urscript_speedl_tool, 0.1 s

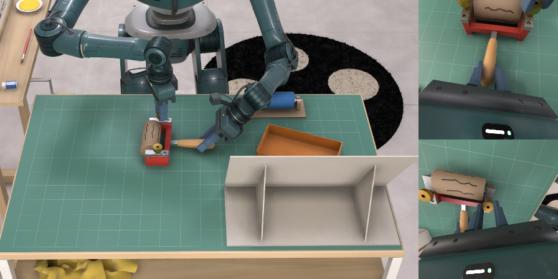R -112 1273 1440, 0 100 -1, -39 0 92, 23. L 2 1325 1373, -69 72 -12, 2 18 98, 25. Base. Camera 1344, 1 69 72, 100 -2 0

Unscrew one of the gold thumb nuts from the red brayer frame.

speedl(in_tool([-0.002, 0.003, -0.001, 0.01, -0.02, -2.01]), a=5) # right
rq_move(255) # right
speedl(in_tool([0.000, 0.000, 0.000, 0.00, 0.00, 0.00]), a=5) # left
rq_move(254) # left
set_base([0.000, 0.000, 0.00])
